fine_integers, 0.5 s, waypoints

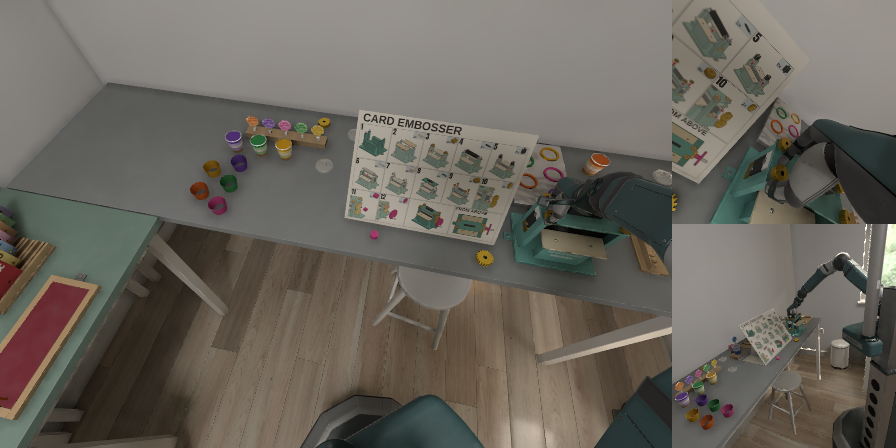R 597 385 1011, 5 -6 -100, 76 65 0, 14, tips 15 26 124, 15 67 125, 6 43 70. Base. Head 64 58. Camera -30 235 1618, 23 48 -85, 90 -43 0
59684,38528,101060,12811,27885,-459,1413,1545,2609,12412,1529,6700,12545,642,4345,6988,0,0,0,11217,10130

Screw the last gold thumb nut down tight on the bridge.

58420,38247,100957,12026,27929,-628,1344,1536,2633,12410,1523,6672,12538,645,4294,7343,-30,0,-5,11204,10130
